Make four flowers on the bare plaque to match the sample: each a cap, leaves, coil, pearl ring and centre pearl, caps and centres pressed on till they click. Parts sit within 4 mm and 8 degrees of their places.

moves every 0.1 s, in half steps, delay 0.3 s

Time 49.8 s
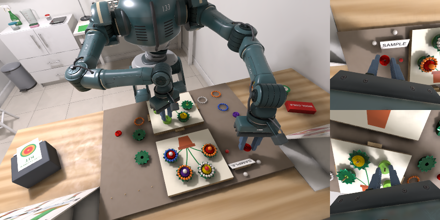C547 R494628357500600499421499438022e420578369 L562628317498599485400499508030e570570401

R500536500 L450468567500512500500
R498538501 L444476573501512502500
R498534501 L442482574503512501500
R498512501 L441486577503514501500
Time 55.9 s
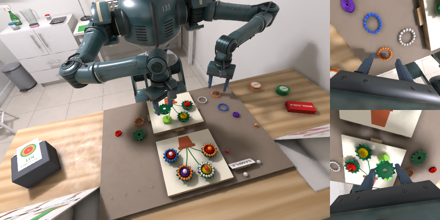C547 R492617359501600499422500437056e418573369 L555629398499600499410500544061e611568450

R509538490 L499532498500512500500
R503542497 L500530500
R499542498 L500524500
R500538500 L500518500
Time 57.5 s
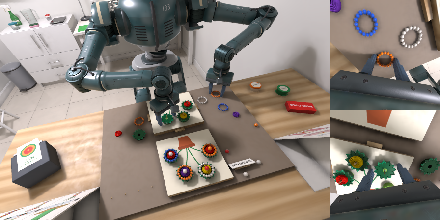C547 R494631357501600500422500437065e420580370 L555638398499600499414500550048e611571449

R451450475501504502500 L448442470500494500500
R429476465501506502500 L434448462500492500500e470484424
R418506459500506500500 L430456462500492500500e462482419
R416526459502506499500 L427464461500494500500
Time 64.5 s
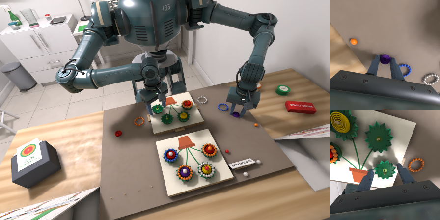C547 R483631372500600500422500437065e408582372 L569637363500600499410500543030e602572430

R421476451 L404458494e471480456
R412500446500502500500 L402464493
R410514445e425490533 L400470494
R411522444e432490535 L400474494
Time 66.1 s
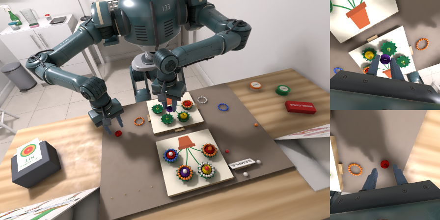C547 R440628346500600500421500439043e377574386 L495618360499600500409499542030e561565397

hold
R500514500 L497510493499498498500
R500528500 L494522485
R500534500 L495530489500500500500
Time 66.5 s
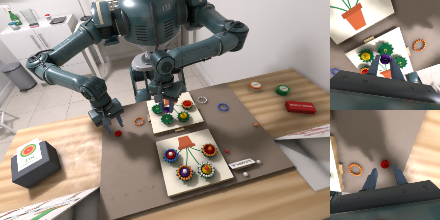C547 R440628346500600500420500440043e377574386 L493618360499600500409499542030e560566397

R499530503 L498532496
R501522502 L502530499
R500516500 L500528500
R500512500 L500520500
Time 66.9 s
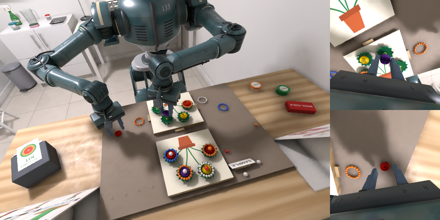C547 R440633346500600500420500440043e377576386 L492622358500600500409500541030e558567396

R500506500 L500510500
hold
hold
R500500500499500498482 L500500500500500500510
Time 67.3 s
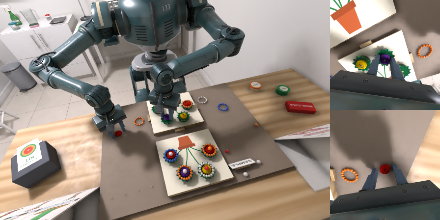C547 R440637346500600500420500440043e377578386 L492628357499600500409499542030e558570396

L500500500500500500509
hold
hold
R500496500500500500492 L500496500
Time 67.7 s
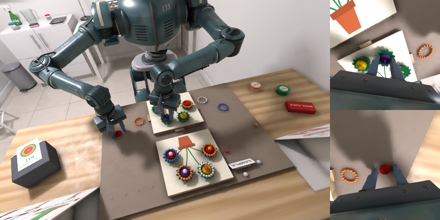C547 R440637346500600500420500440043e377578387 L493628357499600500409500542030e558571396

R506476504 L502476499
R515454511 L510454498500500500487
R539442525 L542450496
R560442540501498502500 L575460493
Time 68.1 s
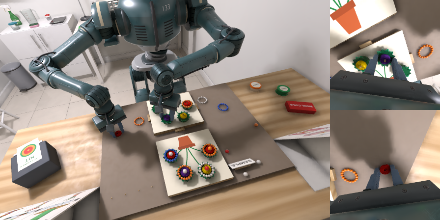C547 R440637346501600500420501440030e377577387 L493628357499600500409500542039e558570396

R573448550 L594474491
R578456552 L598484491
R579466554 L598492491
R581472555500498500500e563494465 L599496489500502500500
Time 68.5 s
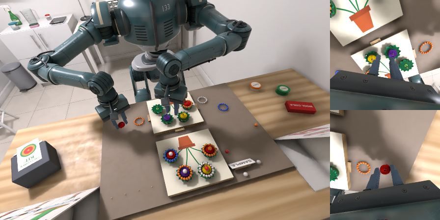C547 R448626352501600500420500439030e380575383 L501619356500600500409500542026e565566398

R583482558e570496466 L599500489
R582490557e574496469 L600504491
R569502547e564504477 L600506491
R552508537 L600508491
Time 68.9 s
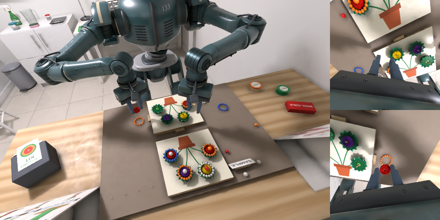C547 R465618363500600500421500439030e392574376 L523616354499600499409499542026e579564406

R528508521 L598512490
L598514490
L596518490
L596520490
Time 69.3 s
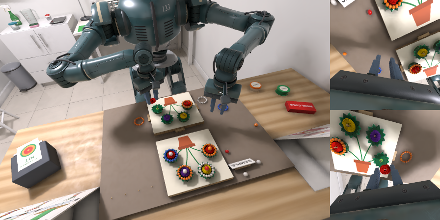C547 R480617374499600500421499439030e406574371 L545617352499600499409499542026e590565414

L596526490
L592530492
L575532493499502498500
L556526494
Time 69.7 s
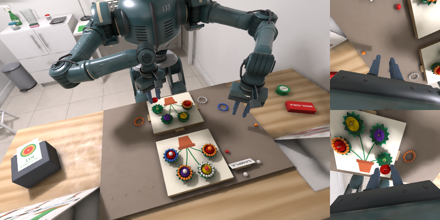C547 R481618374500600500421500439030e407575370 L566621349499600499409500542026e595566420

R500500500 L532516498
L511506500500500500500
hold
hold
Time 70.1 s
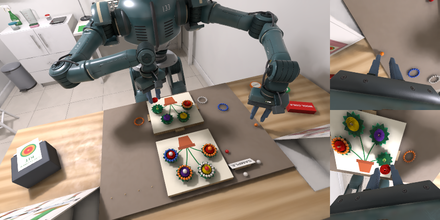C547 R481618374500600500421500439030e407575370 L582627348500600499410500543026e597569422

hold
hold
R507510491 L499512498
R511522485 L498526496
R509530490 L499534498
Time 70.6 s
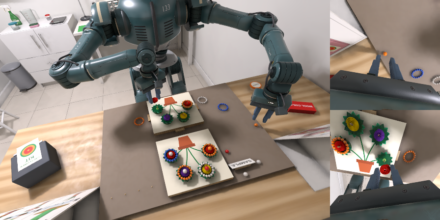C547 R481618374500600500421500439030e407575370 L584628347500600499410500543026e597569422

R503532497499498498500 L497530499
R500532500 L500524500
R500528500 L500518500
R500520500 L500512500
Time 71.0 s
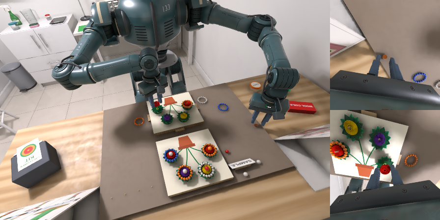C547 R483623372500600500421500438030e409576371 L584634347500600499410500543026e597571422

R500510500 L500506500
R500504500
hold
hold
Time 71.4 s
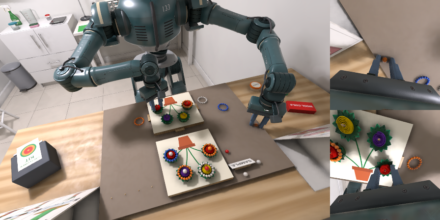C547 R483628372500600500422500438030e408579371 L584637347500600499410500543026e596573422

R500500500500500500510 L500500500500500500474
R500500500500500500509
hold
hold
R500496500 L498496501
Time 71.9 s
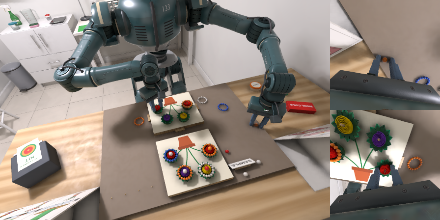C547 R483628372500600500422500438030e408580371 L584637347500600499410500543023e596573422

R500476500 L492478506
R496456500500496500522 L480456510
R478456490500484500500 L455448521
R458472478500472500500 L428450530e511474511
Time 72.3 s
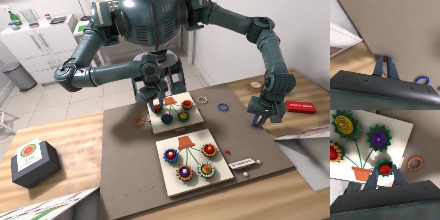C547 R483628372500600500422500438039e408579371 L584637347500600499410500543012e596573422

R445494473500468500500 L416458537
R442514470500468500500 L412464539
R442528470500468500500 L410470540501498502500
R445534471500470500500 L410474540
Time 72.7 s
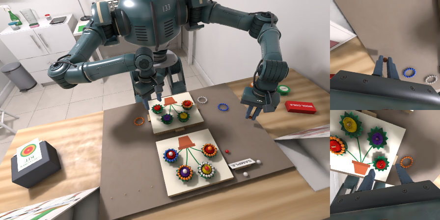C547 R478620370501600500429500429061e404575372 L574627351500600499410501543012e599568424

R453532476500474500500 L409478540
R467526483500480500500 L409480540
R483516490498488501500 L407484541
L407488541500498500500
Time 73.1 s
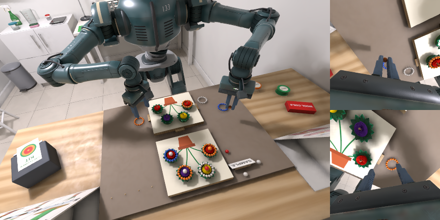C547 R466625364501600500448500415061e392576376 L555620360500600499409500542012e598566423

L409494540
L410500540
L423506534
L442510527e469500474
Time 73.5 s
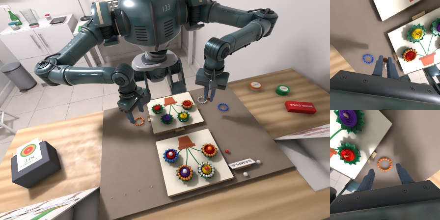C547 R461628361501600499457500410061e388576379 L535616370500600499409500542012e594565418

L468508516
hold
hold
hold
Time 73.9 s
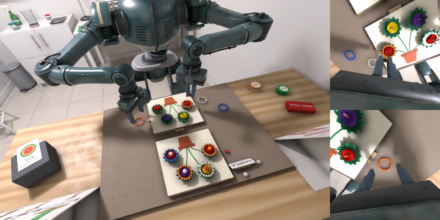C547 R461628361501600499456500410061e388576378 L519617377500600499409500542012e587566411

hold
R498514501 L496508491
R498526501 L493518483
R498532501 L495524487502500499500
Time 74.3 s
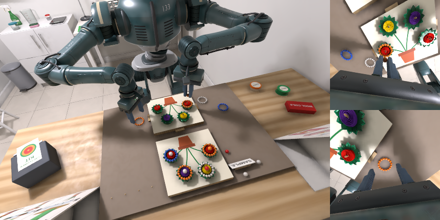C547 R461628361501600499456500410061e388576378 L517618378499600499409500542012e586566411

R500528500 L498526496
R502522499 L500526500
R500518500 L501522502
R500512500 L500514500
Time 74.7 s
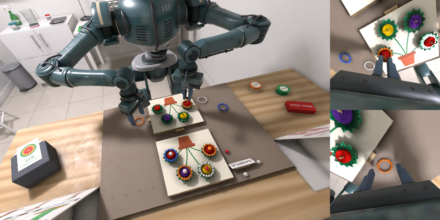C547 R461633361501600499456500410061e388578379 L516621376500600500409500542012e584567409

L500508500
L500504500
R500500500
R500500500502500499482 L500502500500500500510
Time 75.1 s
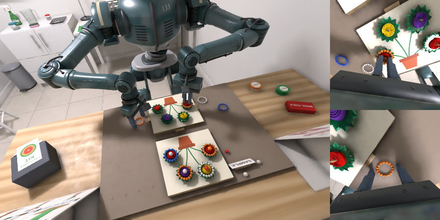C547 R461637361501600499456500410061e388580379 L516625376500600500409500542012e584569410

hold
R500500500500500500500
hold
hold
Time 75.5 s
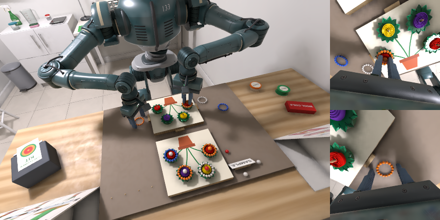C547 R461637361501600500456500410057e388580379 L516626376500600500409500542020e584570410

hold
R500492500500500500492 L500492500
R500474500 L500480500
R500462500 L500476500500500500478
R500458500 L500486500
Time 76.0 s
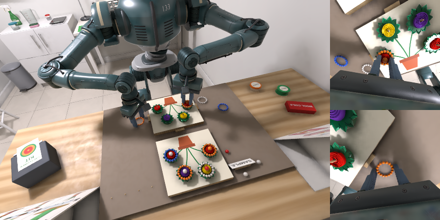C547 R461637361501600500456500410048e388580379 L516626376500600500409500542022e584570410

R500468500 L500496500
R500484500
hold
hold
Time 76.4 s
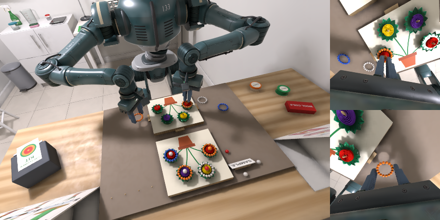C547 R461629361501600500456500410048e388577379 L516622376500600500409500542003e584568409

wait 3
R504486500500506500500 L500512500
R513468499500512500500 L501524502
R529460497500518500500 L501528502
R542460496500522500500 L501536502
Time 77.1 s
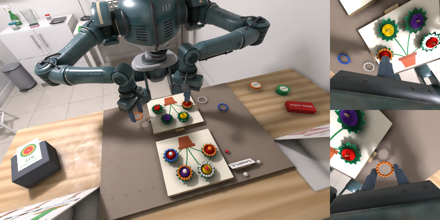C547 R461628361501600500456500410048e388576379 L516622376500600500409500542000e584568409

R553466493500522500500
R559474491500522500500 L501534502
R562484492501522502500 L503514503
R563488491500524500500 L508490503503500501540
